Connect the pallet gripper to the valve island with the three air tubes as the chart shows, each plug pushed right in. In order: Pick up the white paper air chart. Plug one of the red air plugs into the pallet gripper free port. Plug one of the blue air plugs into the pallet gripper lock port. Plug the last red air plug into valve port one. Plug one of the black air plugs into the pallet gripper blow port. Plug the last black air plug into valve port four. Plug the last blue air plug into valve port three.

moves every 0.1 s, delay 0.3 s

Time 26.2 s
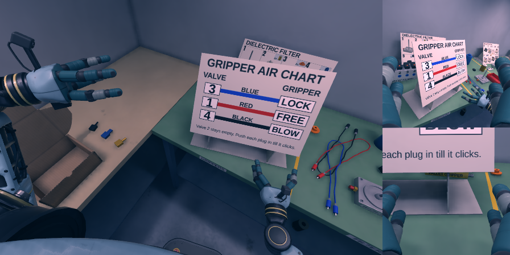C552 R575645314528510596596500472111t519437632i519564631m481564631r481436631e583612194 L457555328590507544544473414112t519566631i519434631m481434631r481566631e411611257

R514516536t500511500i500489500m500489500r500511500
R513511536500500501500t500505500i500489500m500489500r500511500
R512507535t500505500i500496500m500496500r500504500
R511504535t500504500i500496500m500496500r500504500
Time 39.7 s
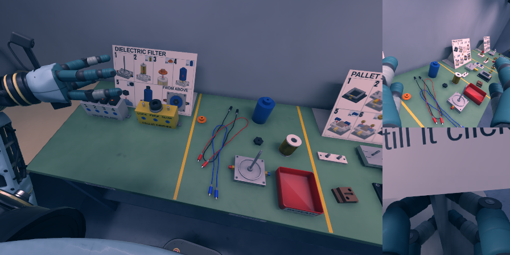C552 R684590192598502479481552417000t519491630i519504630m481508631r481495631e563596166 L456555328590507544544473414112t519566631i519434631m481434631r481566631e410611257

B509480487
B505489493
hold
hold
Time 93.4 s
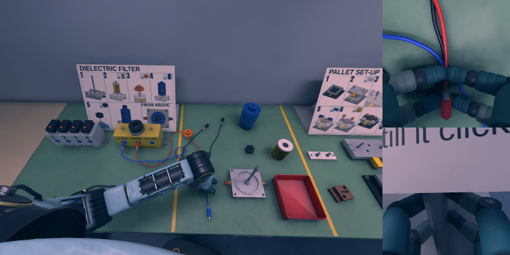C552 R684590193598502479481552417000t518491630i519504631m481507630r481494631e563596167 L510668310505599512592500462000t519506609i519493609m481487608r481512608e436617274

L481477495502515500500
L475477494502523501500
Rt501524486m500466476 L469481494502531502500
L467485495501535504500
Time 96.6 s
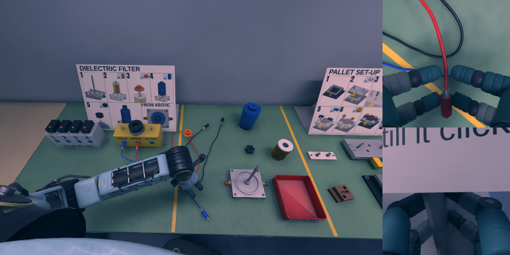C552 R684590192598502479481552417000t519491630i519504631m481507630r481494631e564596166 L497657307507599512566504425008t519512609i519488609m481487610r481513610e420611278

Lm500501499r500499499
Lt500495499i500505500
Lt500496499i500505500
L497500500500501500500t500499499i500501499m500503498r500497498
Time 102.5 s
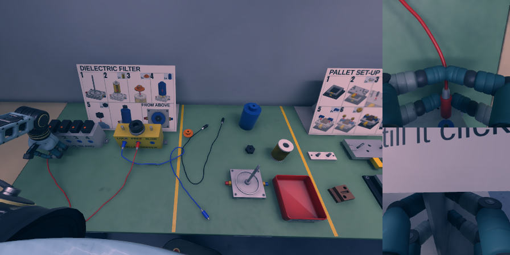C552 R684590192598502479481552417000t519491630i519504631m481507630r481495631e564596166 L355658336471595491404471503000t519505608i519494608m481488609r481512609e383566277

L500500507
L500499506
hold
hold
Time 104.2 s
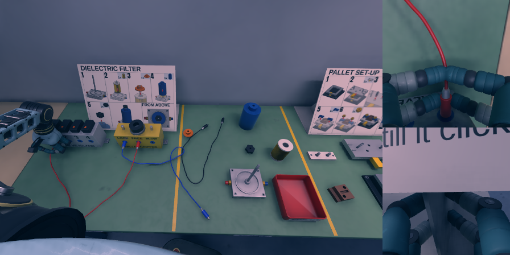C552 R684590193598502479481552417000t519491630i519504631m481507630r481495631e564596167 L355657342470595490404471503000t519504608i519494608m481488609r481511609e387573281

L500500501
hold
hold
hold
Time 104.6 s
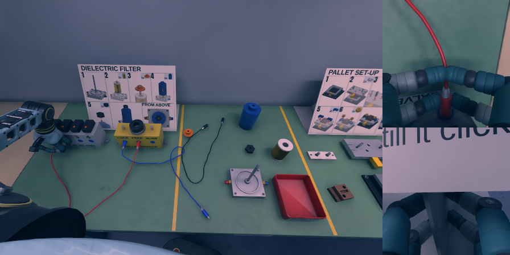C552 R684590193598502479481552417000t519491630i519504631m481507630r481495631e564596168 L355658343470595490405470503000t519504608i519494608m481488609r481511609e387574283

hold
L501499503
L501498501
L501498500
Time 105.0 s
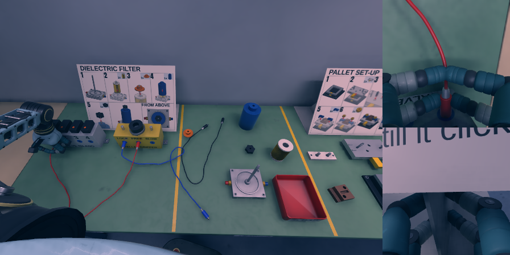C552 R684590193598502479481552417000t519491630i519504631m481507630r481495631e564596167 L355658342470595490405470503000t519504608i519494608m481488609r481511609e387573281

L501499499
hold
hold
Rt500524485r500530478
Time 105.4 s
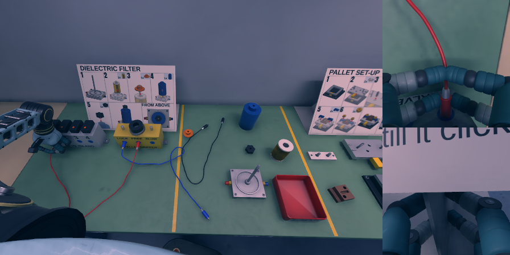C552 R684590192598502479481552417000t519491630i519504631m481507630r481495631e564596167 L355658341470595490405470503000t519504608i519494608m481488609r481511609e387572280

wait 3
L501498499
L501499498
hold
L501499497
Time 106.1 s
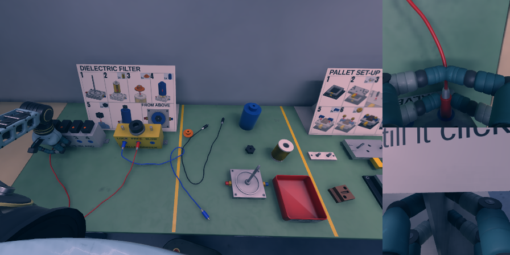C552 R684590192598502479481552417000t519491630i519504631m481507630r481495631e564596166 L355658341470595490405470502000t519504608i519494608m481488609r481511609e386572280

hold
hold
hold
L500499499
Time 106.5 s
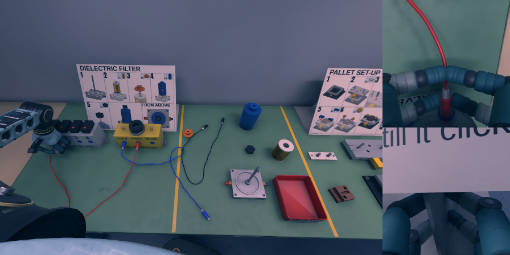C552 R684590192598502479481552417000t519491630i519504631m481507630r481495631e564596166 L355657341470595490405470502000t519504608i519494608m481488609r481512609e386572279

hold
hold
hold
hold
hold
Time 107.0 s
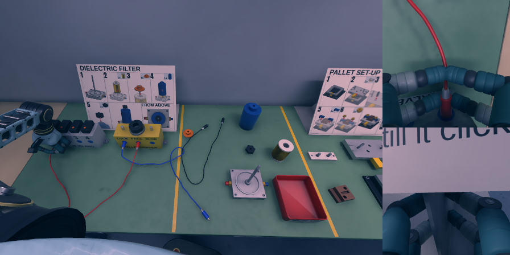C552 R684590192598502479481552417000t519491630i519504631m481507630r481495631e564596166 L355657341470595489405470502000t519504608i519494608m481488609r481511609e386572279

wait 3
Lt500494495i500510491m500514489r500487490
L500499497t500503499i500500497m500505495r500496496
Lt500509500i500489500m500495498r500505499
L500499497t500513502i500486502m500492500r500508500
Lt500512502m500492500r500508500
hold
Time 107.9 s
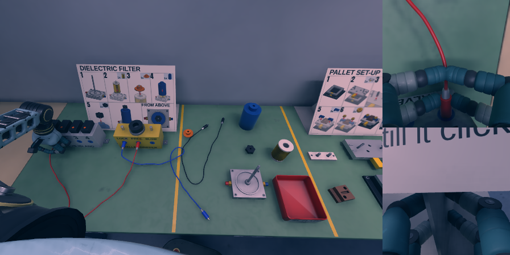C552 R684590192598502479481552417000t519491630i519504631m481507630r481495631e564596166 L355657341470595489405470503000t519505607i519494607m481488609r481512609e386572279

Lm500498500r500502500
hold
hold
hold
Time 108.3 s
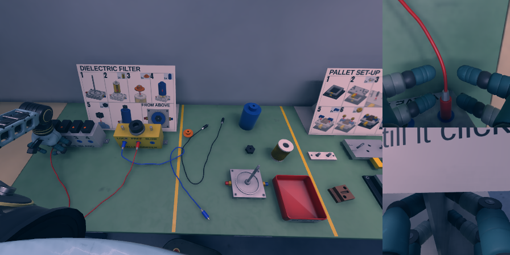C552 R684590192598502479481552417000t519491630i519504631m481507630r481495631e564596166 L355657340470595490405470503020t519518609i519482609m481481609r481519609e386571279

L501496499
L502492499
L503484499502501499500
L504475499506502498500t500501500i500498500m500499500r500501500
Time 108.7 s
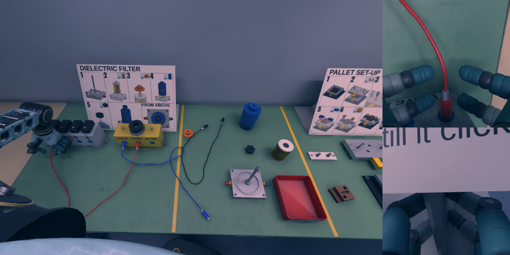C552 R684590192598502479481552417000t519491630i519504631m481507630r481495631e564596166 L355657340470595490405470503023t519520609i519480609m481479609r481521609e386571279

L511468500512506497500t500503500i500496500m500497500r500503500
L520463500517510496500t500501500i500499500m500499500r500501500
L534462499520513495500t500505501i500495501m500496501r500505501
L549462497520515494500t500504501i500496501r500504501
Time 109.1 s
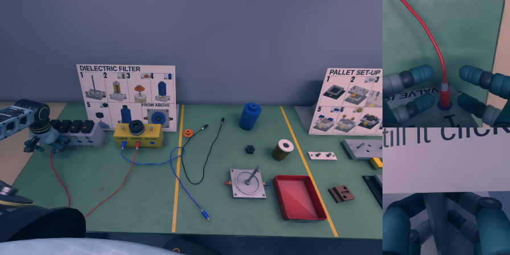C552 R684590192598502479481552417000t519491630i519504631m481507630r481495631e564596166 L356652340471595494404471503025t519521609i519479609m481479609r481521609e384566277

L561463495516515493500
L570465494511515493500
L574468493507514494500
L577472492503513495500
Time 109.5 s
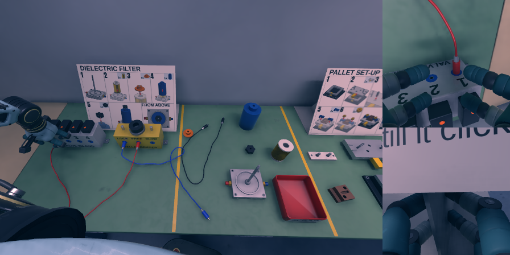C552 R684590192598502479481552417000t519491630i519504631m481507630r481495631e564596167 L366640342474595518405472511034t519525610i519475610m481475610r481525610e382541275

L578475492500513495500
L579477491498513495500
L579480489496513495500
L579483487494513495500
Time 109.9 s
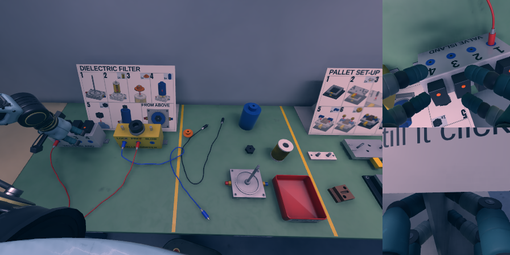C552 R684590192598502479481552417000t519491630i519504631m481507630r481495631e564596167 L389630340483594529406476523035t519526610i519474610m481475610r481526610e385526271

L577488484494513495500
L575493481495514495500
L566499478497513496500
L555504477499511497500
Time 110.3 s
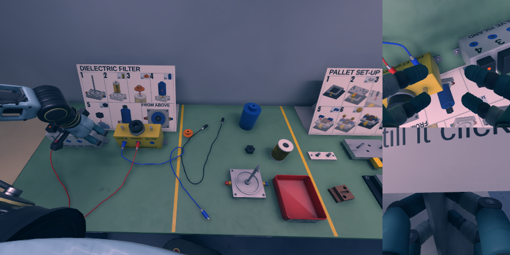C552 R684590192598502479481552417000t519491630i519504631m481507630r481495631e564596167 L414624337491596526409481536035t519526610i519474610m481475610r481526610e386524271

L540506480500507497500
L526507484501504498500
L515505490
hold
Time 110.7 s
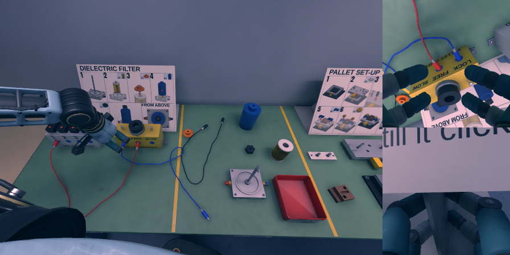C552 R684590192598502479481552417000t519491630i519504631m481507630r481495631e564596166 L433623331497597524413485548035t519526610i519474610m481475610r481526610e384532275

hold
hold
hold
hold
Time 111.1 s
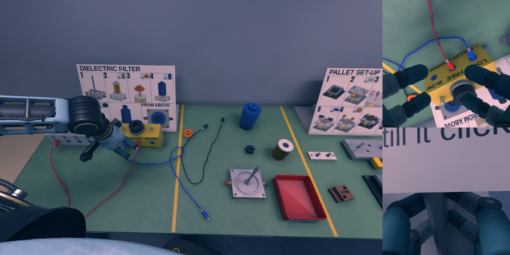C552 R684590192598502479481552417000t519491630i519504631m481507630r481495631e564596166 L440625327499597525415486550035t519526610i519474610m481475610r481526610e383538277

hold
hold
L498501499
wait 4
L499500500 B503497499
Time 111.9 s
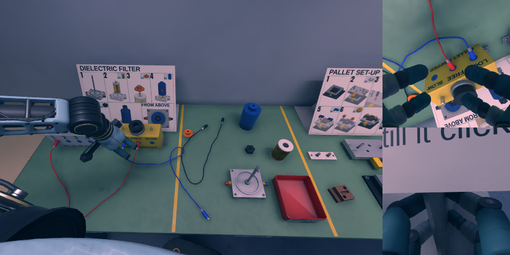C552 R684590192598502479481552417000t519491630i519504631m481507630r481495631e564596166 L441625327499597525415486550035t519526610i519474610m481475610r481526610e383538277

B509490496
B517479491
B526469487
B533461484
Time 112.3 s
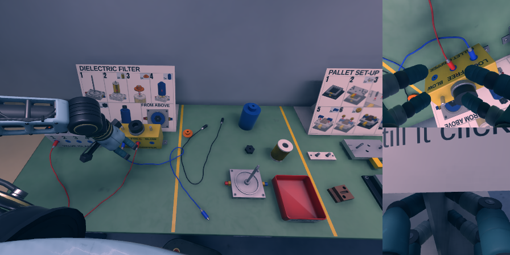C552 R684590193598502479481552417000t519491630i519504631m481507631r481495631e565596167 L441625327499597525415486550035t519526610i519474610m481475610r481526610e384538277

B537455481
B539452479
B540452480
B539454481
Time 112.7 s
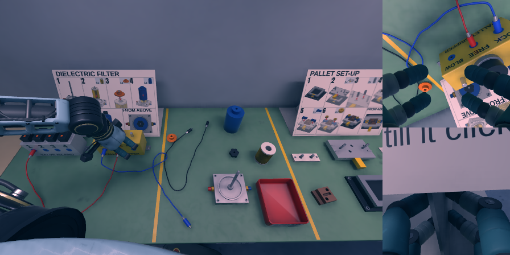C552 R685590193598502479482552417000t519492630i519504631m481507631r481495631e563596166 L441625327499597525415486550035t519526610i519474610m481475610r481526610e381538275

B535458482
B529465485
B522474489
B513484494
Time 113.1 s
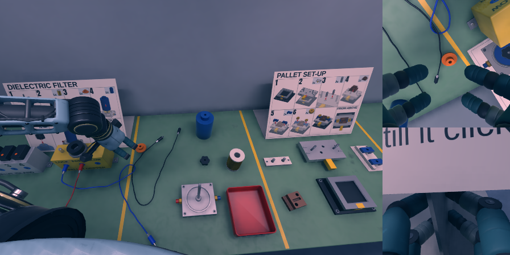C552 R684590192598502479481552417000t519492630i519504631m481507631r481495631e561596165 L440625327499597525415486550035t519526610i519474610m481475610r481526610e380538274

hold
hold
hold
hold
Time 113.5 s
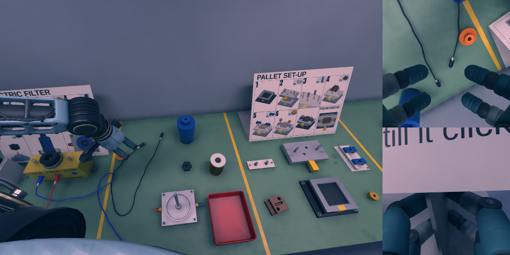C552 R683591192598502479481552417000t519492630i519504631m481507631r481495631e561596165 L439625326498597525415486550035t519526610i519474610m481475610r481526610e381537275

hold
hold
hold
hold
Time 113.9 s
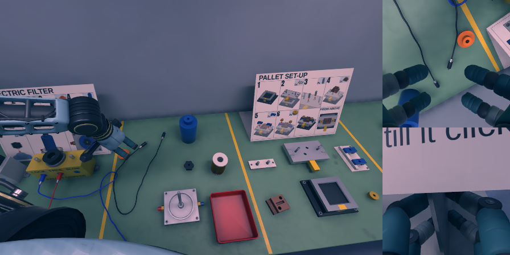C552 R684589193598502479482552417000t519492630i519504631m481507631r481495631e565596167 L441625327499597525415486550035t519526610i519474610m481475610r481526610e384538277

hold
hold
hold
hold
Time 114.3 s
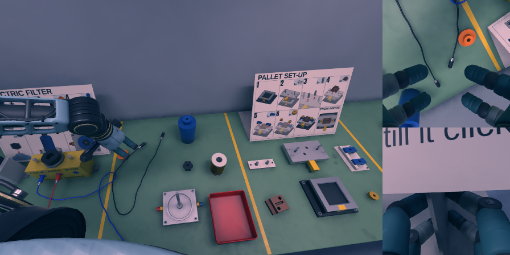C552 R684590192598502479481552417000t519492630i519504631m481507631r481495631e564596166 L440625327499597525415486550035t519526610i519474610m481475610r481526610e383538277

L500502506498501501500
L500505513496503501500
L499510521495504501500e494585495
L498516526495504501500e502606493
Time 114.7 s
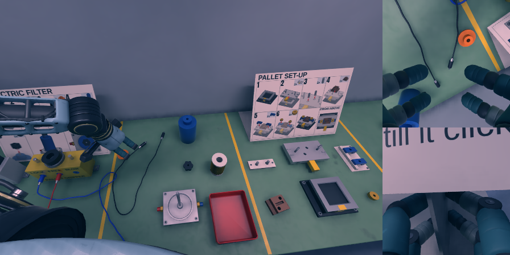C552 R684590192598502479481552417000t519492630i519504631m481507631r481495631e564596166 L440625327499597525415486550035t519526610i519474610m481475610r481526610e383538277

L498521528495504502500
L501530532493505502500
L504542538489506503500
L506549538485507504500
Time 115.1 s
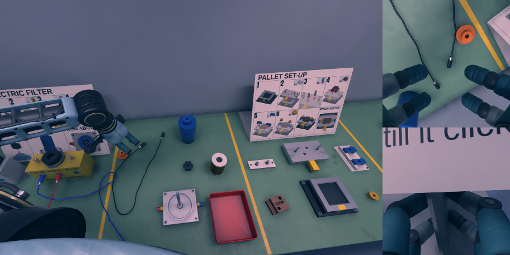C552 R684590192598502479481552417000t519492630i519504631m481507631r481495631e564596166 L440628334499598520417488554036t519526610i519474610m481475610r481526610e381557276

L506550533483507504500
L505542523485505503500
L503530513489503502500
L501517505494502502500
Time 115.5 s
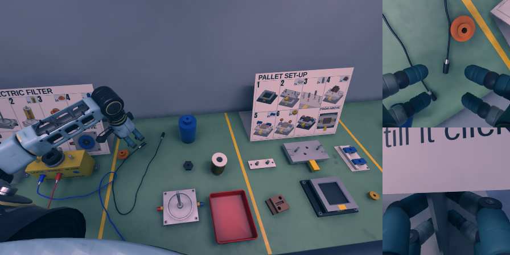C552 R684590192598502479481552417000t519492630i519504631m481507631r481495631e564596166 L440641345497600507421494560036t519526610i519474610m481475610r481526610e391583281

L499508501
L499503500
hold
hold
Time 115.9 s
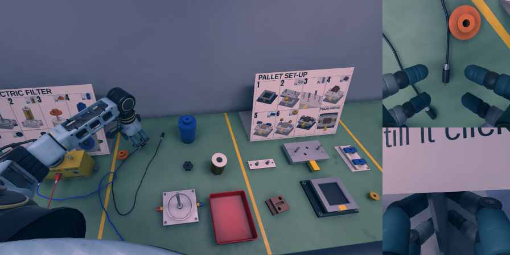C552 R684590192598502479481552417000t519492630i519504631m481507631r481495631e564596166 L441651349495600494423500564036t519526610i519474610m481475610r481526610e402591288

hold
L499509500500501499500t500496499i500504499m500504499r500496499
L499519499500502499500
L499532499500504499500r500496499
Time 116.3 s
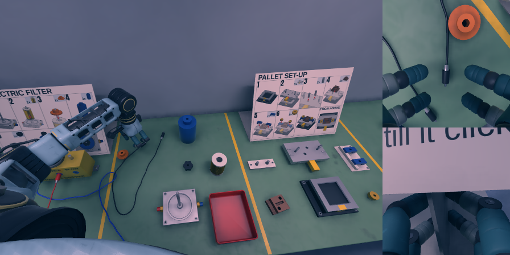C552 R684590192598502479481552417000t519492630i519504631m481507631r481495631e564596166 L441651349494600494423500564036t519526610i519474610m481475610r481526610e403591288

L499538499500504500500m500501499r500499499
Ri500475484 L499537499t500498499i500504498m500503499r500497499
L499531499501502500500t500499500i500501500m500501500r500499500
L499522499t500498499i500503498m500503499r500497499
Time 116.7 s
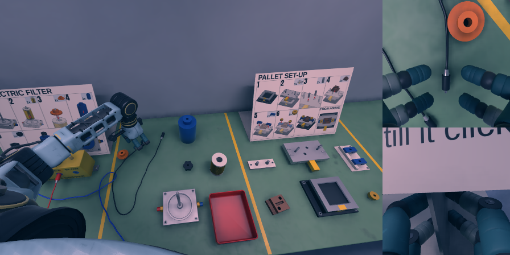C552 R684590192598502479481552417000t519492630i519504631m481507631r481495631e564596166 L441658349495600494425501566028t519522609i519477610m481478609r481522609e404593288

L499515499t500500501i500500501m500500501r500500501
L499509499t500498499i500503499m500503499r500498499
Lt500500501i500500501m500500501r500500501
hold
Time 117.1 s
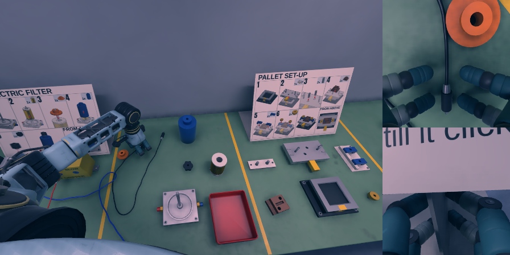C552 R684590192598502479481552417000t519492630i519504631m481507631r481495631e564596166 L441667349495600494426500568024t519521609i519480608m481480608r481520608e406596288

hold
Lm500498502r500501502
Lt500494499i500505500m500504501r500496501
hold
Lt500494500i500505500m500504501r500496501
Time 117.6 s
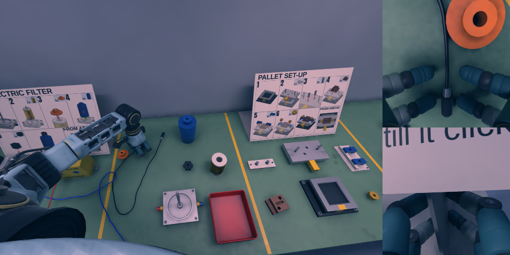C552 R684590193598502479481552417000t519492630i519504631m481507631r481495631e564596167 L441668349495600495426500568024t519521610i519480609m481481608r481519608e407596288

Lt500495500i500505500m500504501r500496501
Lt500495500i500505500m500504501r500496501
Lt500495500i500505500m500504501r500499501
Lt500495500i500505500m500498501r500502501
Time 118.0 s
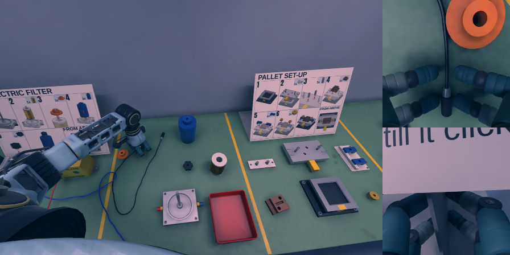C552 R684590192598502479481552417000t519492630i519504631m481507631r481495631e564596167 L441668349495600495426500568014t519515609i519485609m481485608r481515608e407596288

Lt500495500i500505500
Lt500496500i500505500
Lt500495500i500505500r500501501
Lt500494499i500506499
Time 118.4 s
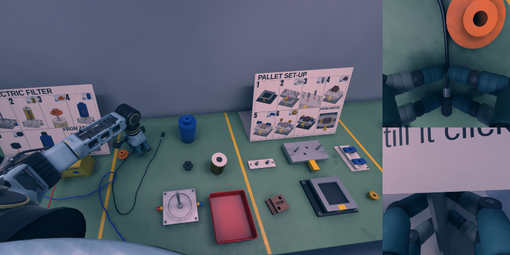C552 R684590193598502479481552417000t519492630i519504631m481507631r481495631e564596167 L441668349495600495426500568000t519508609i519491609m481487608r481514608e406596288

Lt500494499i500506499
Lt500498497i500503497m500500501r500500501
Lt500495495i500507494m500504498r500496498
Lt500493494i500510492m500508496r500493496
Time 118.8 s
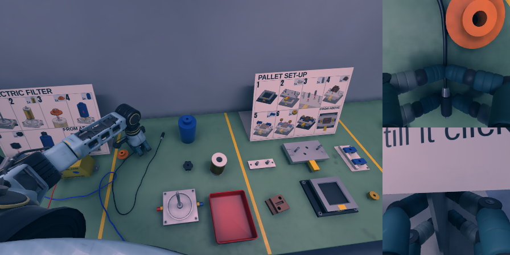C552 R684590193598502479481552417000t519492630i519504631m481507631r481495631e564596167 L441668349495600495426500568000t519505611i519493611m481486608r481514608e407596288

Li500511492m500508496r500492496
hold
hold
Le504505497
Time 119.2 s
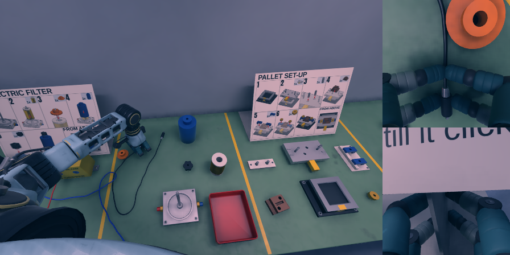C552 R684590192598502479481552417000t519492630i519504631m481507631r481495631e564596166 L441668349495600495427500568000t519505610i519493610m481488607r481513607e407596288

Le510514492
L500501500e517521487
Le522526485
Le526527484
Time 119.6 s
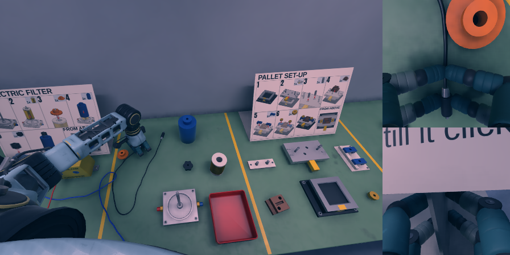C552 R684590192598502479481552417000t519492630i519504631m481507631r481495631e564596166 L441669349495600494427500568000t519505610i519493610m481488607r481512607e407597287

L498502499e525524485
Le519516490
hold
hold
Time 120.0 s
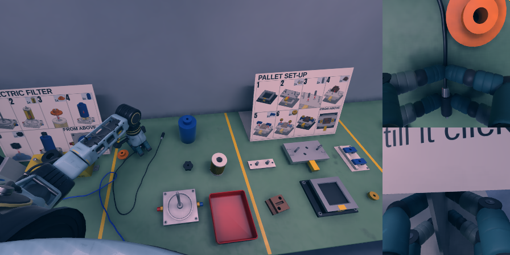C552 R684590192598502479481552417000t519492630i519504631m481507631r481495631e564596166 L442669349496600495427500568000t519505610i519493610m481488608r481512608e413604283

hold
hold
L499500498
L501497496
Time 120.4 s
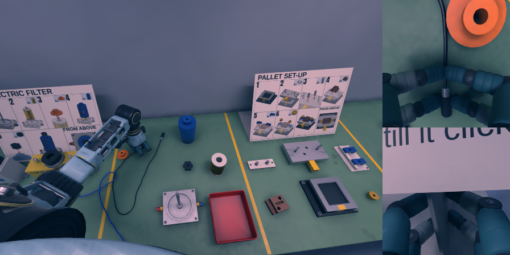C552 R684590192598502479481552417000t519492630i519504631m481507631r481495631e564596167 L441669349495600495427500568000t519505610i519493610m481488608r481512608e417608281

L505492491
L509486485501499500500
L509478477504498500500
L506471470509495499500
L495467462515490498500
